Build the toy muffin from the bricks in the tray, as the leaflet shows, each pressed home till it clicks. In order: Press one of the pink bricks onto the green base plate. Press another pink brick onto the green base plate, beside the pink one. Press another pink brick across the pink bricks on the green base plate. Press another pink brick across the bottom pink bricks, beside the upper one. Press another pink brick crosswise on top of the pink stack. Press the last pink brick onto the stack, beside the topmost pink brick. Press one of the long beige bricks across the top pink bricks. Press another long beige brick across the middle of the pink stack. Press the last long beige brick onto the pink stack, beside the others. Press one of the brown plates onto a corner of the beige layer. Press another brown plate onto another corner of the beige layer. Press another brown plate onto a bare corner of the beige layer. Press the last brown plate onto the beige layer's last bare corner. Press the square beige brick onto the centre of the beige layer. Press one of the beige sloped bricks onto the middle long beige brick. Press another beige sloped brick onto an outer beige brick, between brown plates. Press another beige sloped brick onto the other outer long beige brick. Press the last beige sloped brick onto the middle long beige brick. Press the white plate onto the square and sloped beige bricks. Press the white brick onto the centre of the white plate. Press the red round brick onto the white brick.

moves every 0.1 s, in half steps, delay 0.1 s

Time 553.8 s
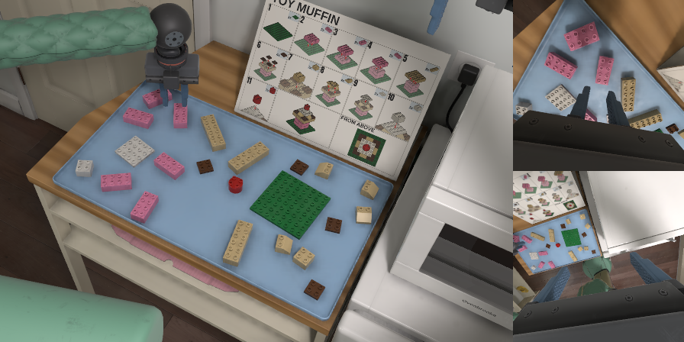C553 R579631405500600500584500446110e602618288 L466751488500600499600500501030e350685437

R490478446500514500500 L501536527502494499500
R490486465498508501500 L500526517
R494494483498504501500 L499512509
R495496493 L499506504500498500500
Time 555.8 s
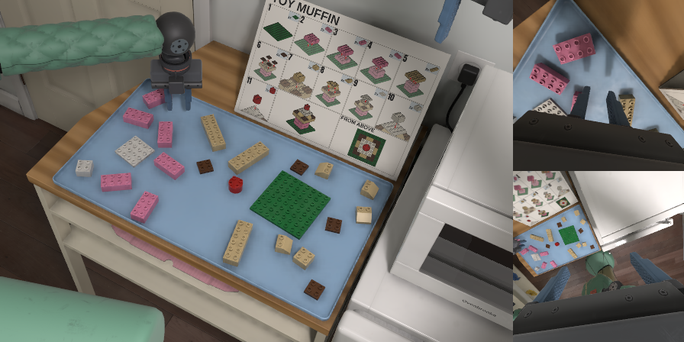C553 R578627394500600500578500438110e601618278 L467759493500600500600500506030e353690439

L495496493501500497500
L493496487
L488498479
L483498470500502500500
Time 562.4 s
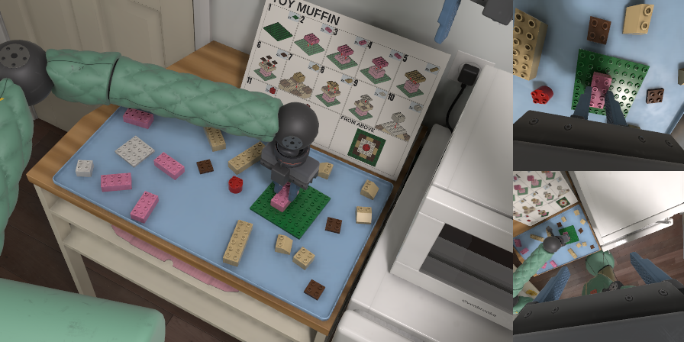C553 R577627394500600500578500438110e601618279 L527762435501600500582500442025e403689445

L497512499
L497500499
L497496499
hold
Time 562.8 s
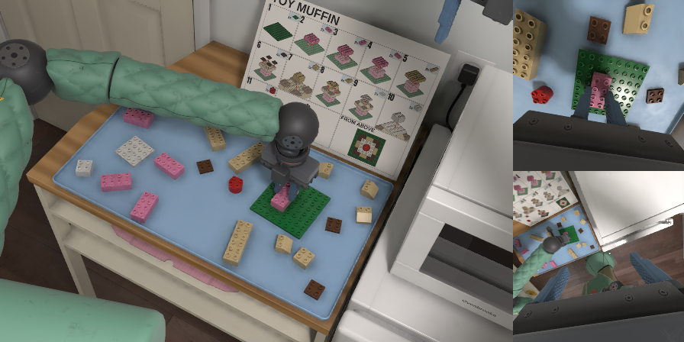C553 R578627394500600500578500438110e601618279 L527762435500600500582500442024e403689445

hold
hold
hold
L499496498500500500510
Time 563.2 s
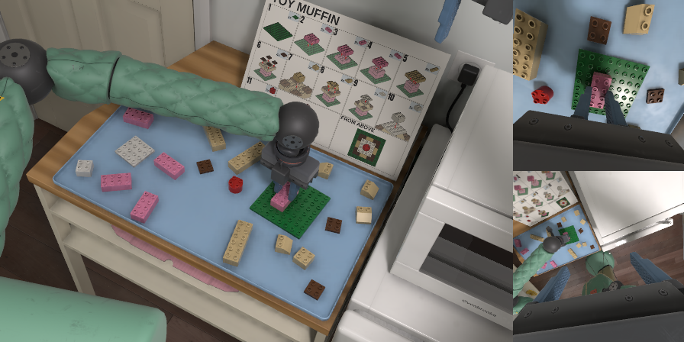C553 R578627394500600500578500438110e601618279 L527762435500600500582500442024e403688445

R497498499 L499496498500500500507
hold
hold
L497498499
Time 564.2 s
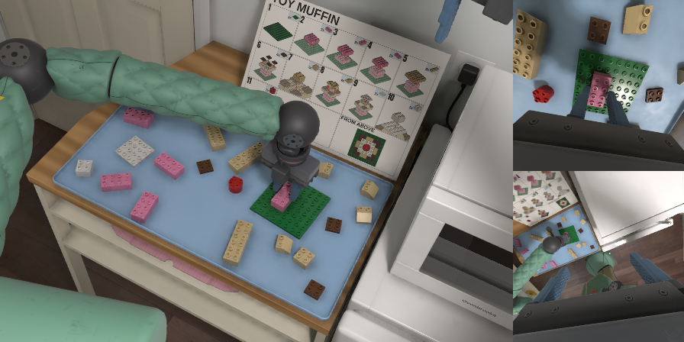C553 R578627394500600500578500438110e601618279 L527760435500600500582500442031e403688444

L480482505
L461488509500502500500
L444494515e455504503
L423498523500502500500e433504502
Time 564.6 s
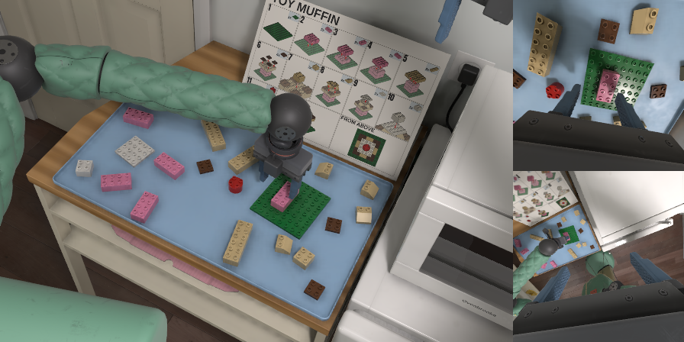C553 R578627394500600500578500438110e601618279 L520757437500600500581500441063e395686444

L406498529500502500500e415506500
L390498532500504500500e395512497
L377496537500504500500e389512490
L373498538500504500500e385516485
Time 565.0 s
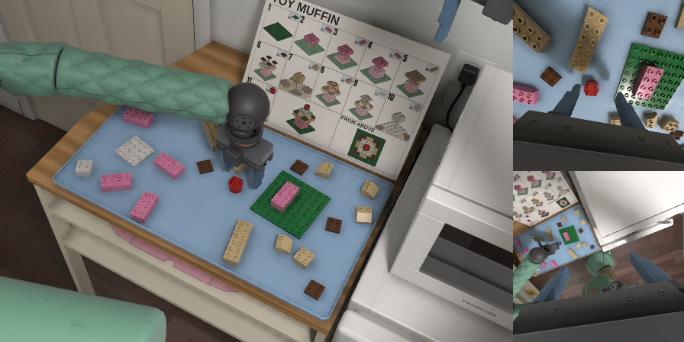C553 R577627394500600500578500438110e601618279 L501757443500600500580500440063e379687444

L375498537e389514480
L385498534500502500500e397516477
L400498529500504500500e411514476
L418498525e433510479
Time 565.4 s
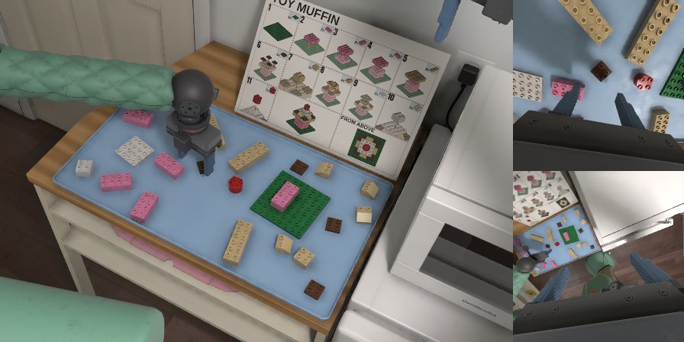C553 R577627394500600500578500438110e601618278 L476757451501600500578499438063e354689439

L437500520
L458504513
L470508506
hold
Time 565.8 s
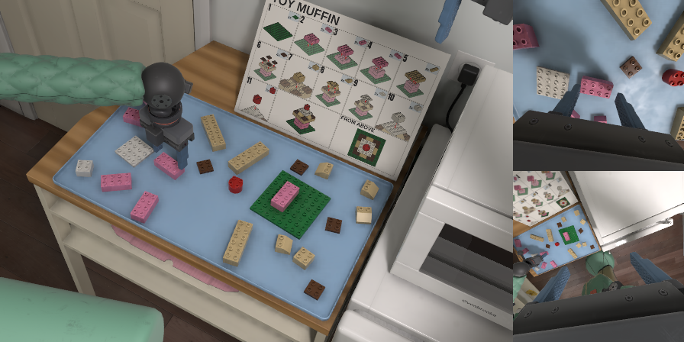C553 R578627394500600500578500438110e601618278 L464758455501600500578499437063e340690435

L494500500
hold
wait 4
L501504497
L503510497501502502500
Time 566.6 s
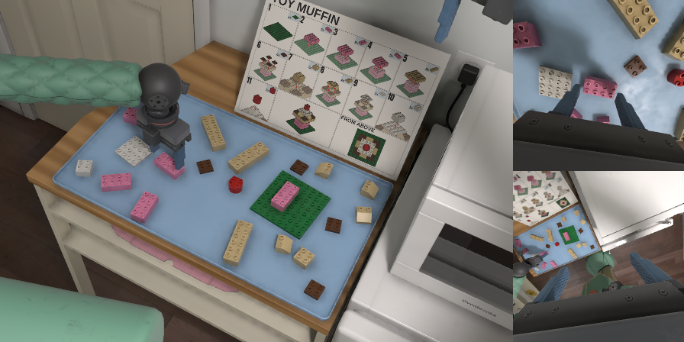C553 R578627394500600500578500438110e601618279 L463759455501600500578500437063e339691434

L501512497
L499510498500500500500
L497508497
L497506497
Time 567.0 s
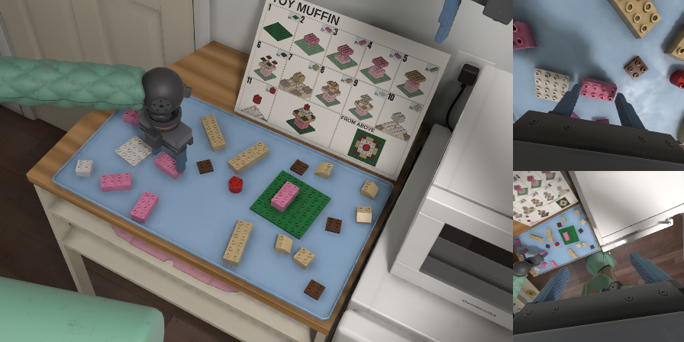C553 R578627394500600500578500438110e601618279 L464762455500600500577500437063e340693435

L499502498
hold
hold
L497498499500500500481
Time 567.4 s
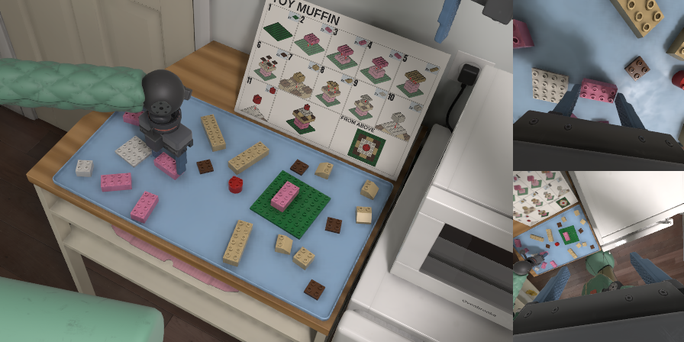C553 R578627394500600500578500438110e601618278 L464763455500600500577500437063e340693435

hold
hold
hold
hold
hold
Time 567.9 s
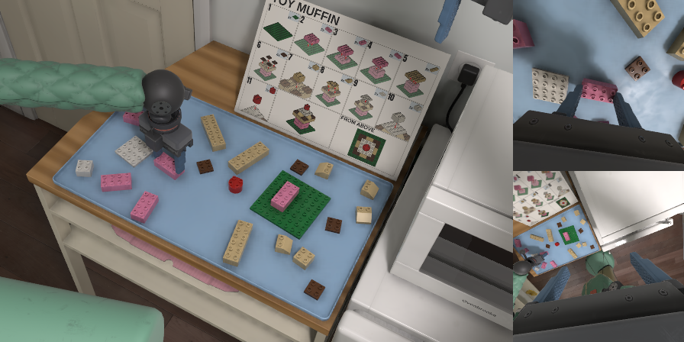C553 R578627394500600500578500438110e601618279 L464763455500600500577500437056e340693435

L507486495500506500500
L516474492500512500500
L531458487500520500500
L547450482500528500500e547478513
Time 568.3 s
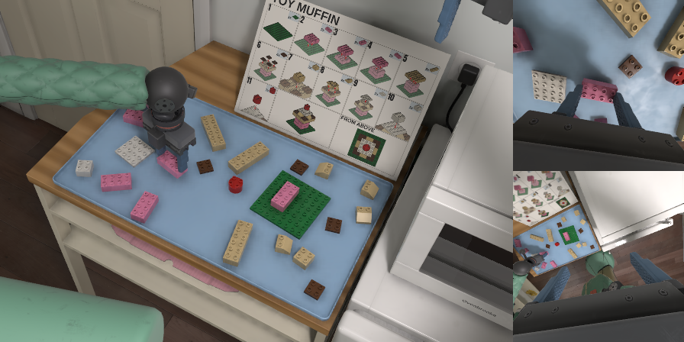C553 R578627394500600500578500438110e601618278 L468758454500600500572500430056e344691436

L565458475500540500500e564484520
L580476470500550500500e579496525
L594490465500558500500e595504528
L607494460499566498500e607508528
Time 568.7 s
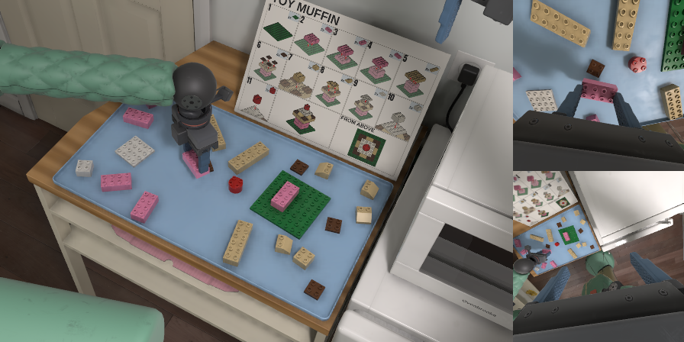C553 R578627394500600500578500438110e601618279 L485753448499600500543500410056e360688441

L611496459499568498500e613514526
L612498456499570498500e618516522
L610498457502570499500e618516516
L606498458502568499500e614520511
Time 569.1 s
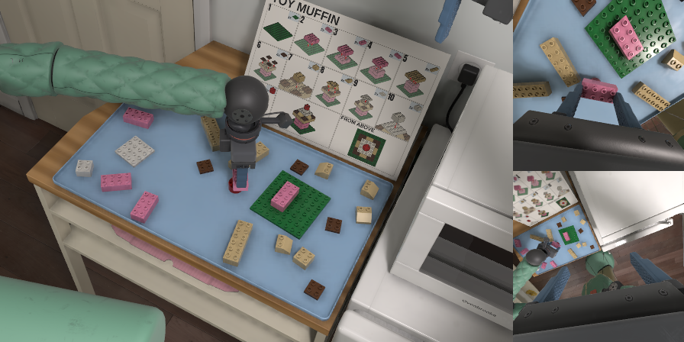C553 R578627394500600500578500438110e601618279 L506753440499600499499499400056e378689444

L601496460501562497500e606518505
L588496467499554498500e594516501
L571498473499546498500e582516499
L552498480501534497500
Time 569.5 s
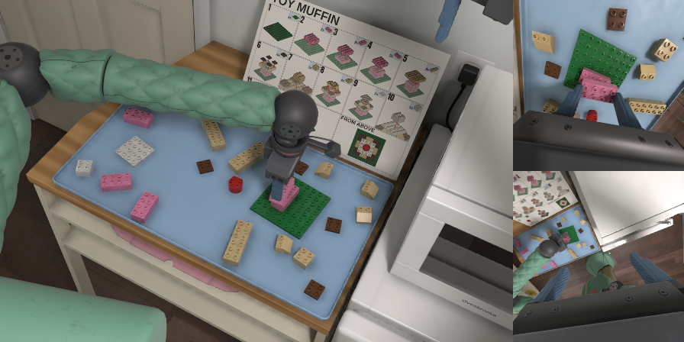C553 R578627394500600500578500438110e601618279 L529753432499600500453499412056e403692445

L535500486501524497500
L522502490500514500500
L508502493
L501500496
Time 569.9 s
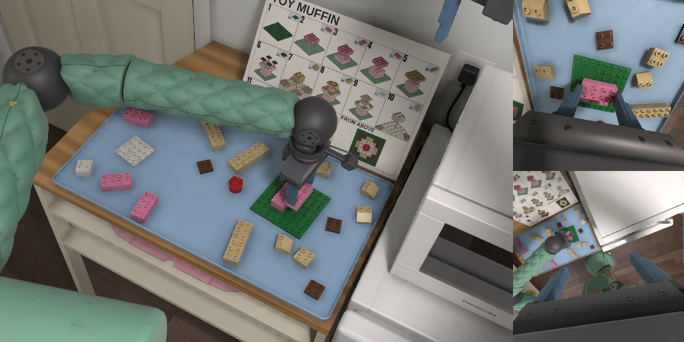C553 R578627394500600500578500438110e601618279 L534753430500600500442500418056e409693445

hold
hold
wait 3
L497504499
L497512499502502499500
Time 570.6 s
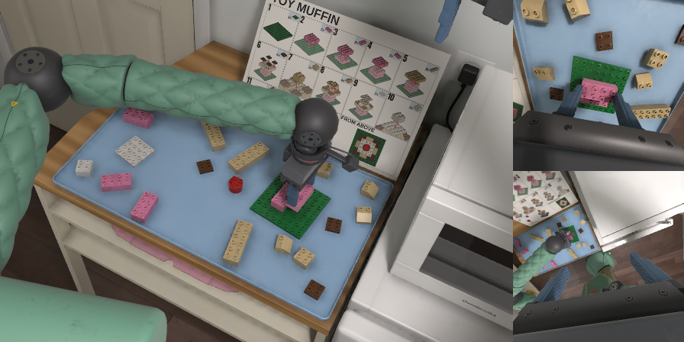C553 R578627394500600500578500438110e601618279 L534754430500600500442500418056e409693445

L497518499
L497520499
L496516499
L496510501
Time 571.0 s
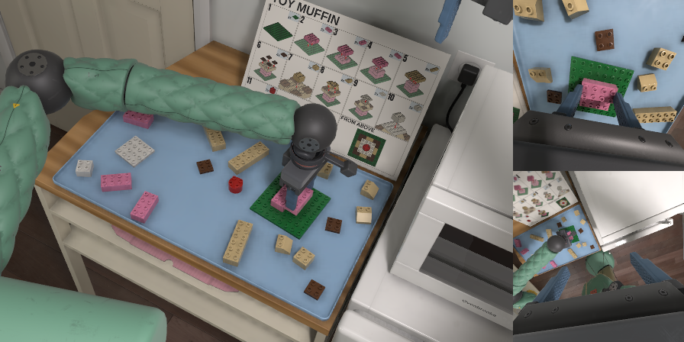C553 R578627394500600500578500438110e601618279 L534758430500600501442500419056e409695445

L496506499
L497506499
L497512499
L499518498
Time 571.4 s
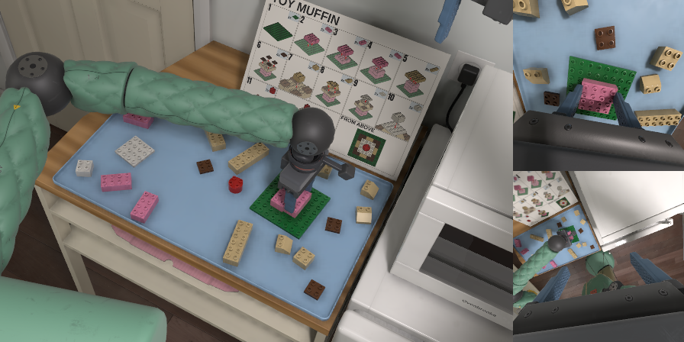C553 R578627394500600500578500438110e601618279 L534760430500600501442500419056e409697446

L497522499e509514501
L497530499e507518502
L497528499e507520502
L497524499
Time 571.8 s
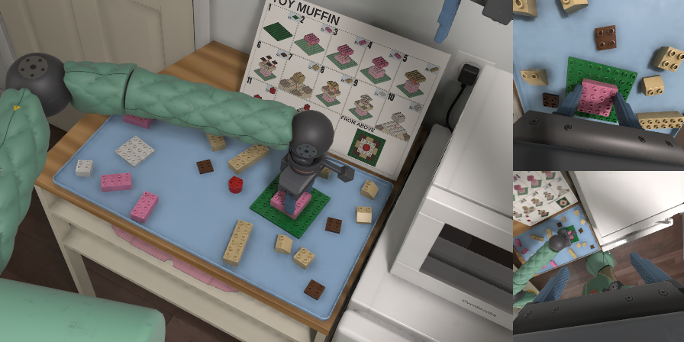C553 R577627394500600500578500438110e601617279 L534762430500600501442501419056e409697446

L499510498
L499500498
L499496498
hold
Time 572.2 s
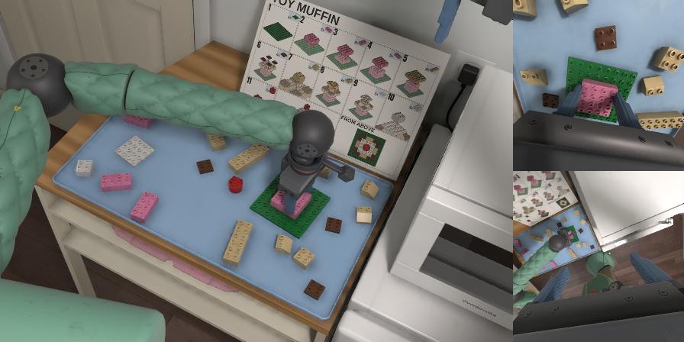C553 R578627395500600500578500438110e601618279 L534762431500600500442500419056e409697446

hold
hold
hold
L497496499500500500510
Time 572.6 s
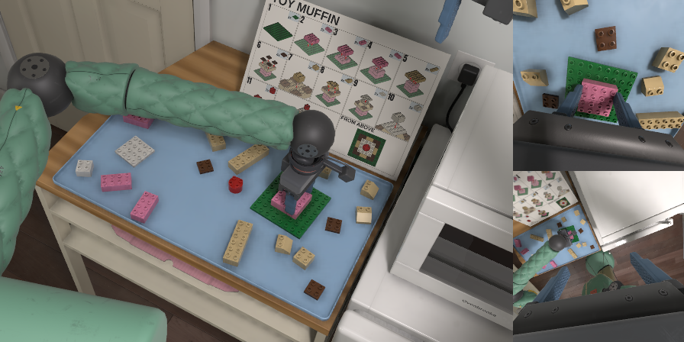C553 R578627394500600500578500438110e601618279 L534762430500600501442500419056e409697446

L497496499500500500507
hold
hold
hold
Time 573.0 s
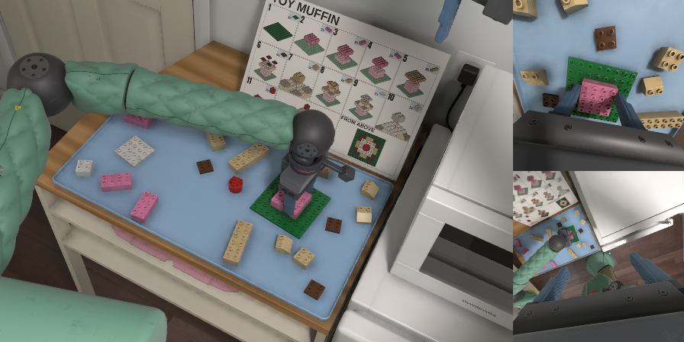C553 R578627394500600500578500438110e601618279 L534761430500600500442500419063e409697446

hold
L497488499
L497478499
L491476499
L480482497
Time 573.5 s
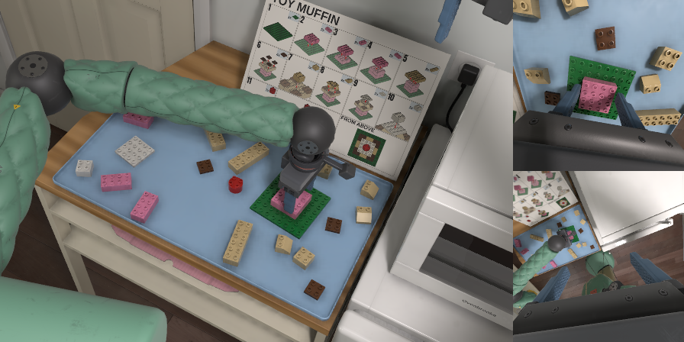C553 R578627394500600500578500438110e601618279 L534759431500600501442500419063e409696446

L461488497500498500500
L442494497500496500500e453498504
L420496496500494500500e429496504
L401496495500492500500e412502503
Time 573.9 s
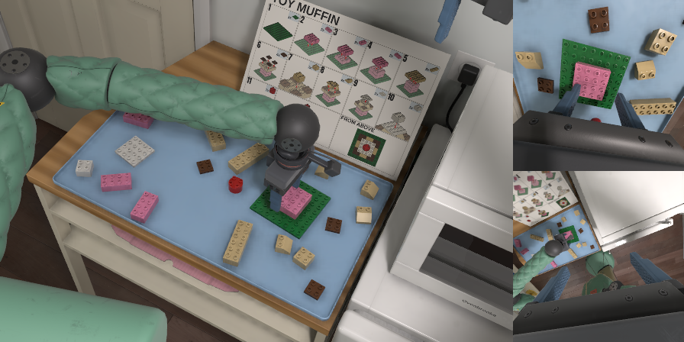C553 R578627394500600500578500438110e601618279 L524757430500600501443501418063e402695446

L386498496498490501500e396508500
L373498496498490501500e384508494
L366498494500490500500e375506487
L368498493500490500500e374506481
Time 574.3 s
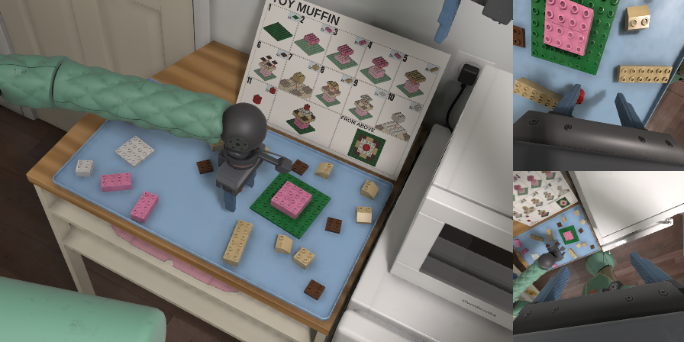C553 R577627394500600500578500438110e601618279 L500757429500600501449501414063e378694445

L368498493498488501500e376510474
L369498495499488503500e372508467
L377498494499490503500e383510463
L391498496500492500500e397510460
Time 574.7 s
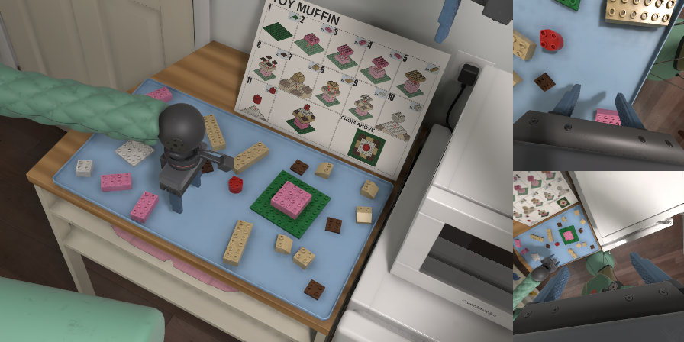C553 R578627394500600500578500438110e601618278 L472757428500600500456501410063e350695439

L412498497500494500500
L433500496
L454506497499496503500
L471508497
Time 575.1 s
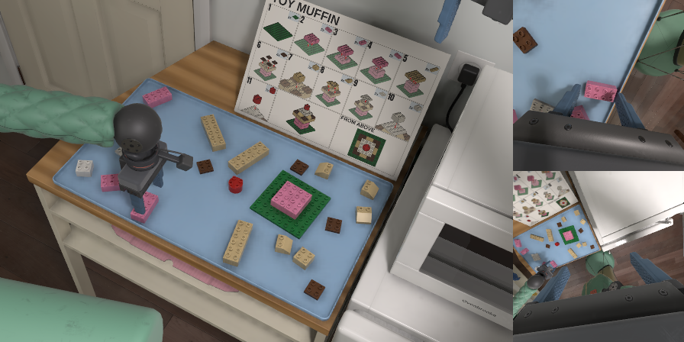C553 R578627394500600500578500438110e601618279 L455758427500600500460501408063e331696431

L487504498
hold
hold
hold
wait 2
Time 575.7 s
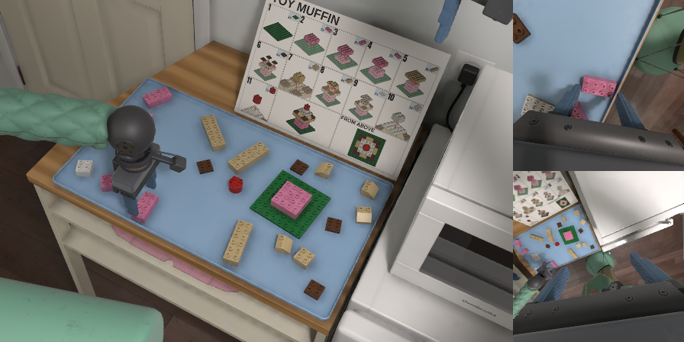C553 R578627394500600500578500438110e601618279 L453759427500600500461500408063e327698430

hold
L499504498
L501510497
L501512497
L499512498
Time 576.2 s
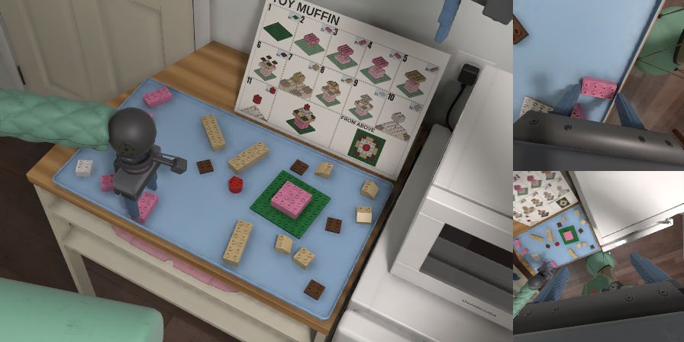C553 R578627394500600500578500438110e601618279 L453761427499600500461500408063e328698430

L497510499
L497506499
hold
hold
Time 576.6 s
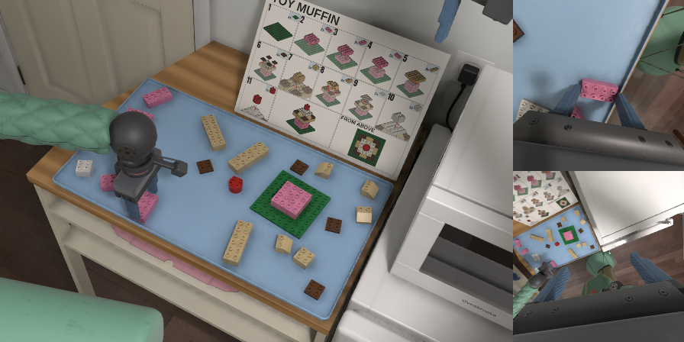C553 R578627394500600500578500438110e601618279 L453763427500600500461500408063e328700430

L499498498501500497481
hold
hold
hold
